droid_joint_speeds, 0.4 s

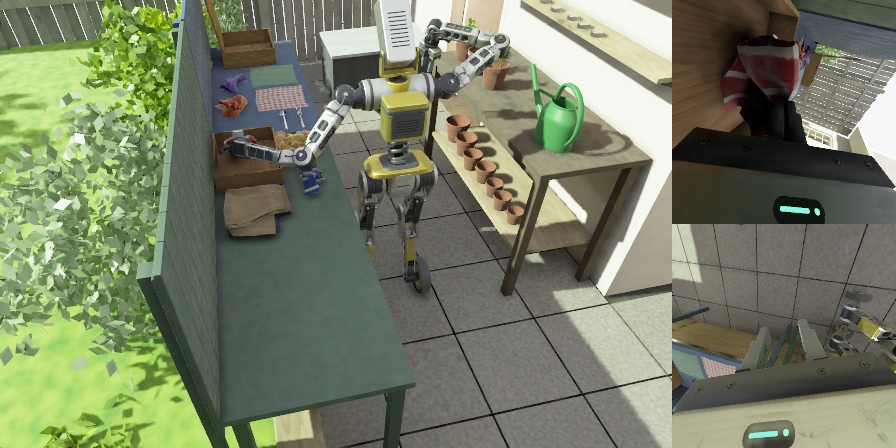R joints 135 63 -111 123 -76 88 -53, 385 -251 1135, 26 -1 -97, -91 -34 -24, 40. L joints 139 142 -111 77 116 -61 16, 240 678 952, 94 2 -35, 35 1 94, 4. Torso joints 440. Base. Camera -1727 569 2112, 74 -12 -66, -19 -98 -3

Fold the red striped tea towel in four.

[0.00, 0.00, 0.00, 0.00, 0.00, 0.00, 0.00, 0.63, -0.08, 0.10, 0.12, -0.05, 0.06, -0.15, -0.13, 0.94, 0.000, 0.000, 0.000, 0.000]
